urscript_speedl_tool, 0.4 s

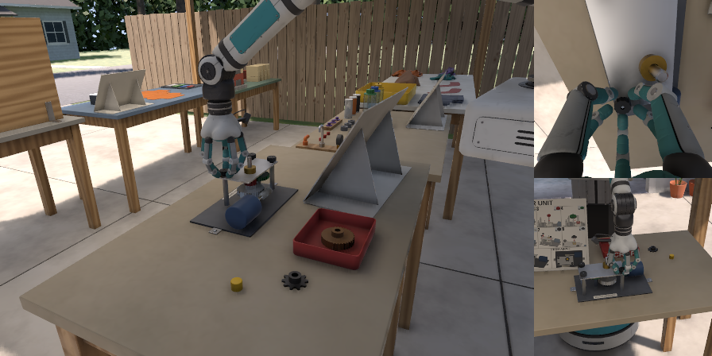R -120 331 889, 0 100 0, -2 0 -100, 34, tips 0 -26 146, 24 -8 146, 15 20 147, -15 20 146, -24 -8 147. Camera 438, -1 37 93, 100 3 0

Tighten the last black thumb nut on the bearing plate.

speedl(in_tool([-0.001, -0.002, 0.001, 0.01, 0.00, -1.93]), a=5)
rq_move(214)
set_thumb([0.000, 0.010, 0.000])
set_index([-0.010, 0.003, 0.000])
set_middle([-0.009, -0.011, 0.001])
set_ring([0.010, -0.008, 0.001])
set_little([0.012, 0.005, 0.000])
